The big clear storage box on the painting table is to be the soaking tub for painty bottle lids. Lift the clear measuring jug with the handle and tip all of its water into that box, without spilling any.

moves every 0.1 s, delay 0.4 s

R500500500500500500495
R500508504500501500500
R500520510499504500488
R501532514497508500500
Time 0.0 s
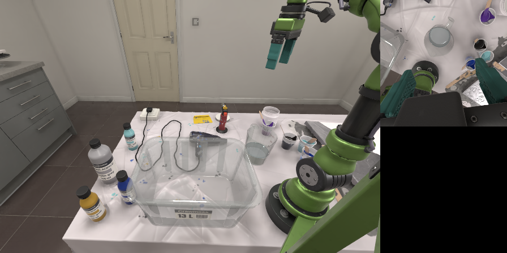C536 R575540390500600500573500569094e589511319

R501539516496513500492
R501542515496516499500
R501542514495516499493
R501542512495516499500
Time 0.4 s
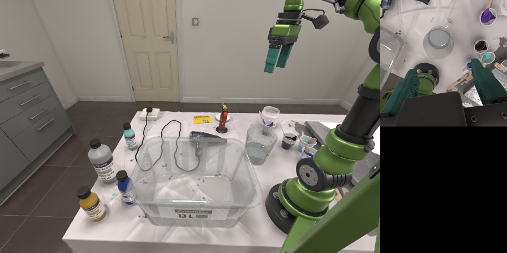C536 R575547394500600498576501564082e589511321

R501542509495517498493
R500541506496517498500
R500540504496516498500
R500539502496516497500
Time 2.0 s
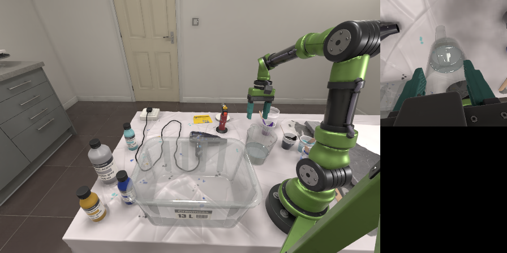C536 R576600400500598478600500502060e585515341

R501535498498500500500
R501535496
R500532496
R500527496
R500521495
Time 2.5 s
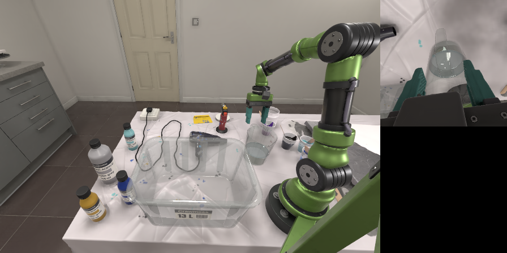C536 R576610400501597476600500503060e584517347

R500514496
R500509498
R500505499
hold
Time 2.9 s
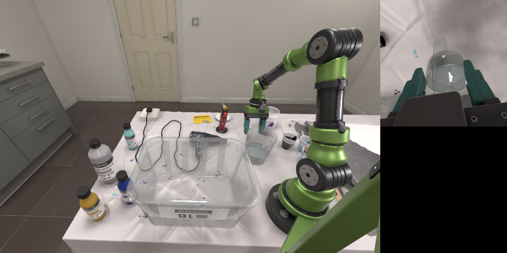C536 R576623398501597475600500503060e583519352

hold
R500500500500500500460
R500500500500500500460
R500500500500500500460
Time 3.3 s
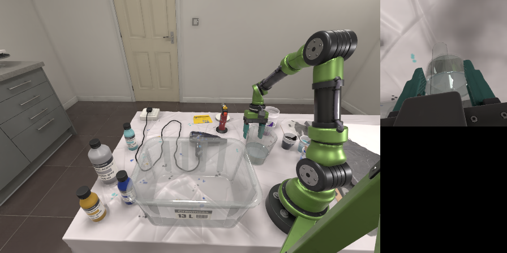C536 R577626397501597475600500503060e582520353

hold
R500500500500500500460
R500500500500500500464
hold
hold
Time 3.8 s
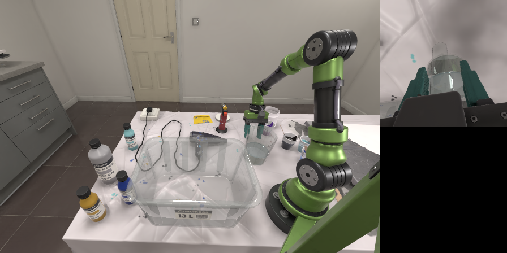C536 R576626397501597475600500503036e582520353

R500499500
R500493500
R500485500
R500478500
R500474500
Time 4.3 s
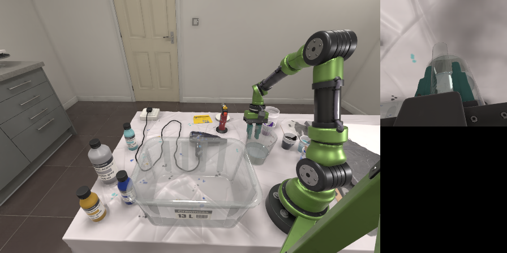C536 R576626397501597475600500502026e582520353

R499476500
R500480500
R500489500
R500495500
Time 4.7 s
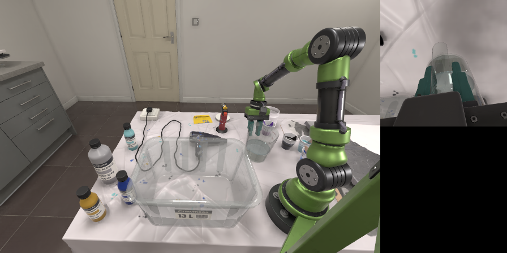C536 R577618397501597476600500503026e583517348

hold
hold
R498484501498499500500
R494468501498498500500
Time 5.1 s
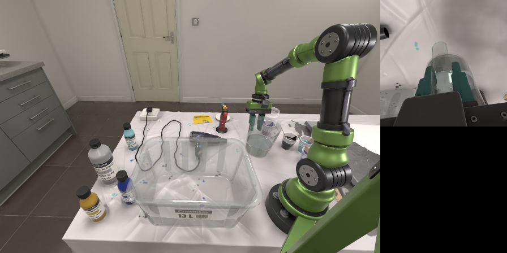C536 R576614397501597476600500503026e584516345

R484458503499496500500
R475457504499494500500
R466459506499492500500
R461464506499491500500
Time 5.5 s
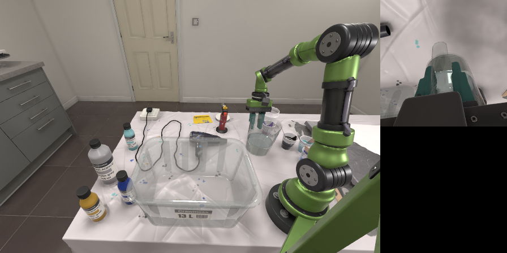C536 R575607398501597475600500504026e584516343

R456469504499491500500
R454472503499492500500
R451474501499492501500
R450477499499491501500
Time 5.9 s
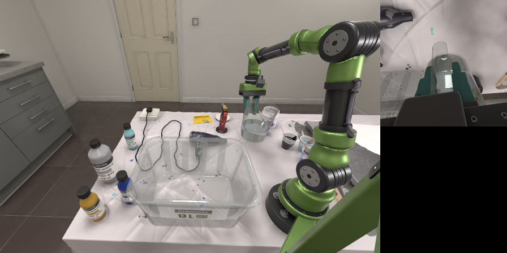C536 R562590400504597475599500515026e582515342

R450479496500491500500
R450481493502492501500
R449482491504492502500
R449482489505492503500
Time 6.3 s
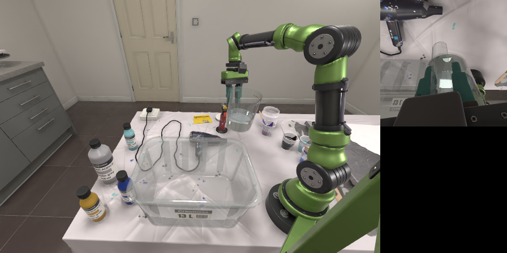C536 R542579400507597476596500528026e575518346

R450483486507492503500
R451484484508493504500
R451486481509493505500
R451487479509492505500
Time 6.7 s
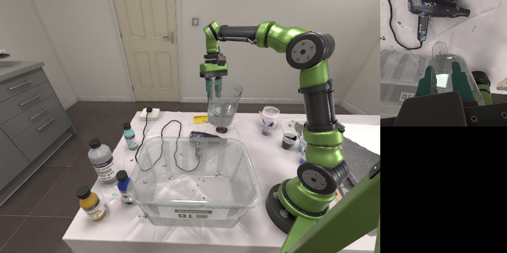C536 R520572397507598483592500539026e567521348

R452488476510492506500
R454489474510493506500
R455489471510493507500
R457489470511493508500
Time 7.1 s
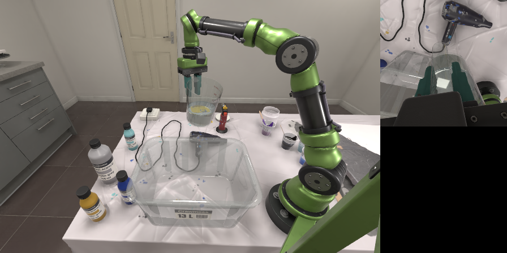C536 R499566389501600498587500549026e560522345

R463488470512495509500
R471488473512496509500
R481490479511497508500e510492487
R490492487510499507500
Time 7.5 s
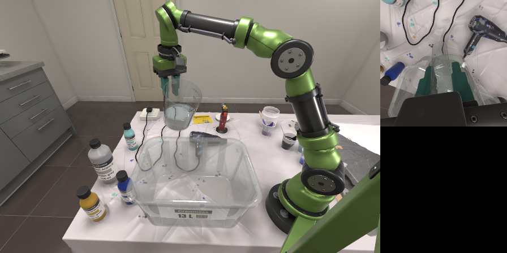C536 R479562377490599514582500558026e555522339

R497494494507500506500
R500496496504500504500
R501497498502500502500
R501498499501500500500
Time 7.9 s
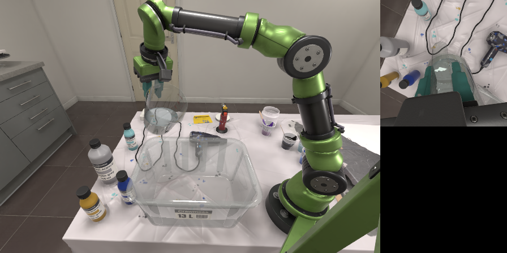C536 R470558368477592530579500561026e558519333

hold
hold
hold
hold
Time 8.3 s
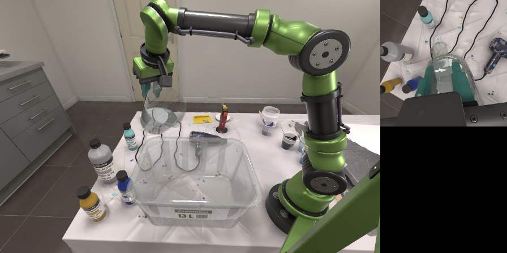C536 R470557367473590534579501561026e560518331

hold
hold
hold
hold
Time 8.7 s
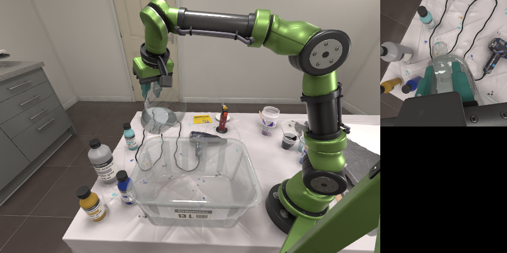C536 R470557367473590534579500561026e560518331

R501497498504500503500
R503495497508500506500
R504495495510500507500
R504496495509500507500
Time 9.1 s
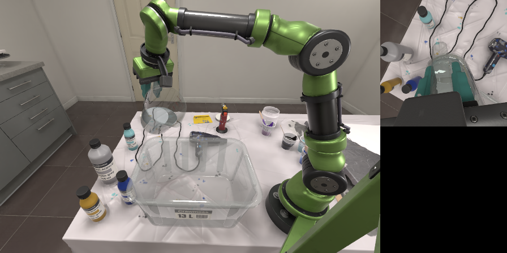C536 R470557367473590534579500561026e560518331

R504496494509500506500
R505497495508500506500
R505498495507500506500
R505498494507500505500
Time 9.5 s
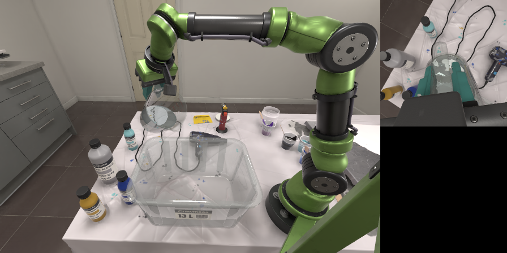C536 R471556366464581546579500561026e568514326

R504498493508500505500
R505499493508500505500
R505500493507500505500
R505500493507500505500
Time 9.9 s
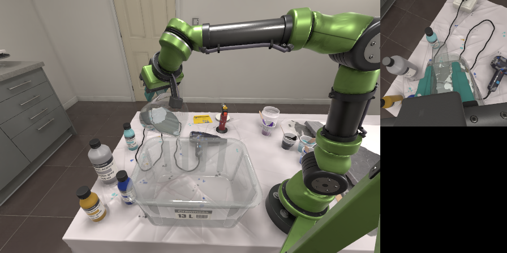C536 R473556364457571556579500561026e575513322

R506501493507500506500
R506502492507500506500
R506501492507500505500
R506502492508500505500
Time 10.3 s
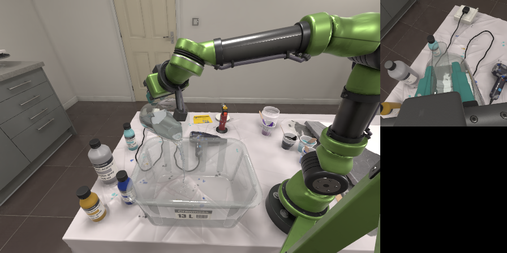C536 R475556361451560563579500561026e580512319

R507502492508500506500
R507501491507500506500
R507496491507500506500
R507493491508500506500
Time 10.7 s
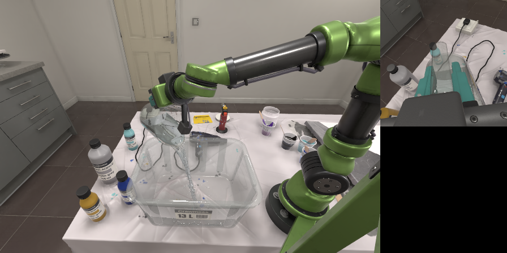C536 R477557358447548570579500561026e584511317

R508491489509500507500
R509491487510500508500
R511491487511501508500
R511492486512501508500
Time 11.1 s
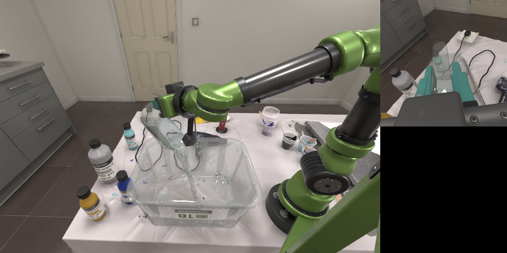C536 R480556354443534574579500561026e587511316

R511492486511500508500
R510494487510500508500
R508496489508500506500
R506497492506500505500
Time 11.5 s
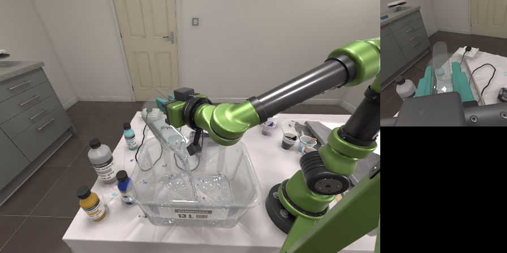C536 R484552348440515579580500561026e589511315

R503499496504500503500
R501500499
hold
hold
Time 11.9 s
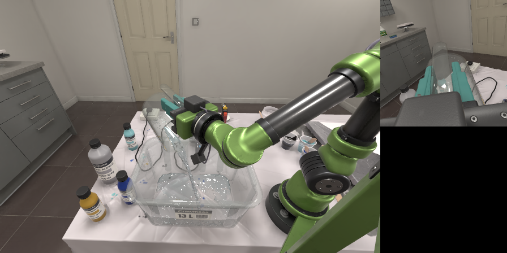C536 R488550343439499579579500561026e588511314

hold
hold
hold
hold
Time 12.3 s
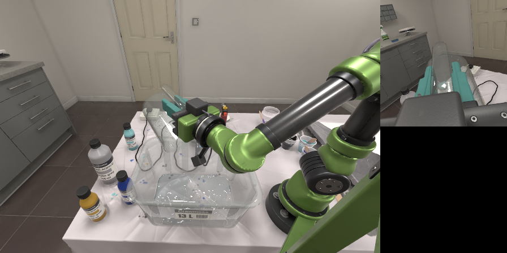C536 R488550343439498579579500561026e588511314

hold
hold
hold
hold
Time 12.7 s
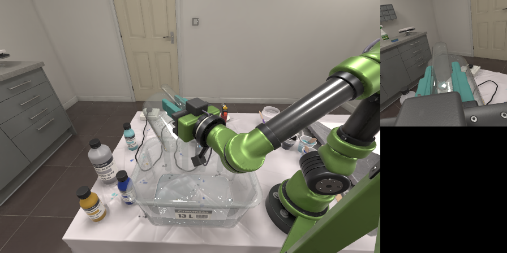C536 R488550343439498579579500561026e588511314

hold
hold
hold
hold
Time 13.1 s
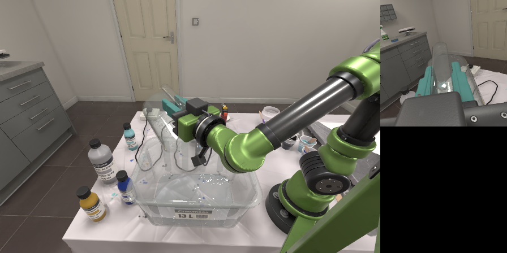C536 R488550343439498579579500561026e588511314

hold
hold
hold
hold
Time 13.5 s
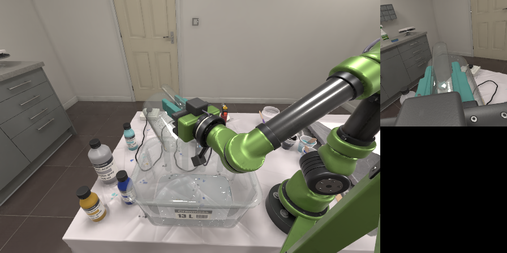C536 R488550343439498579579500561026e588511314

hold
hold
hold
hold
